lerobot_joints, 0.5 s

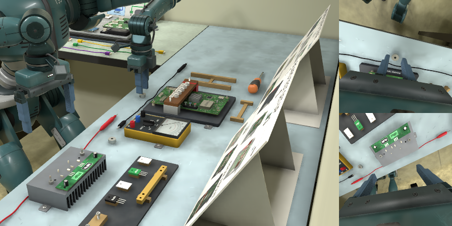R joints 106 55 -93 102 -79 98 -132, 451 -261 959, 0 0 -100, 0 -100 0, 110. L joints 99 58 -106 133 88 -80 90, 326 201 836, 0 0 -100, -26 97 0, 32. Torso joints 295. Base. Camera 1192 -788 1413, -54 71 -46, 80 61 0
{"right_j1.pos": 106.3, "right_j2.pos": 54.5, "right_j3.pos": -93.5, "right_j4.pos": 102.2, "right_j5.pos": -78.6, "right_j6.pos": 97.6, "right_j7.pos": -131.8, "right_grip.pos": 100, "left_j1.pos": 99.5, "left_j2.pos": 57.9, "left_j3.pos": -106.4, "left_j4.pos": 133.2, "left_j5.pos": 88.1, "left_j6.pos": -80.4, "left_j7.pos": 89.5, "left_grip.pos": 30, "t1.pos": 294.9, "forward.pos": 0.0, "left.pos": 0.0, "turn_left.pos": 0.0}

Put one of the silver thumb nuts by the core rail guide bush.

{"right_j1.pos": 106.3, "right_j2.pos": 54.5, "right_j3.pos": -93.5, "right_j4.pos": 102.3, "right_j5.pos": -78.6, "right_j6.pos": 97.6, "right_j7.pos": -131.8, "right_grip.pos": 100, "left_j1.pos": 97.6, "left_j2.pos": 57.4, "left_j3.pos": -107.3, "left_j4.pos": 132.7, "left_j5.pos": 85.8, "left_j6.pos": -79.2, "left_j7.pos": 89.9, "left_grip.pos": 29, "t1.pos": 294.9, "forward.pos": 0.0, "left.pos": 0.0, "turn_left.pos": 0.0}
